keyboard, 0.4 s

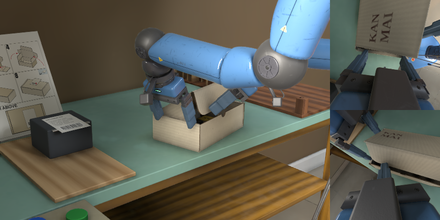R 131 362 1104, -70 70 13, 19 0 98, 0. L 25 383 1089, 25 91 33, 79 0 -61, 94. Base. Camera 466, 0 32 95, 100 0 0

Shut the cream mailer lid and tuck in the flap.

R> d5 f20 s3 k2 l11
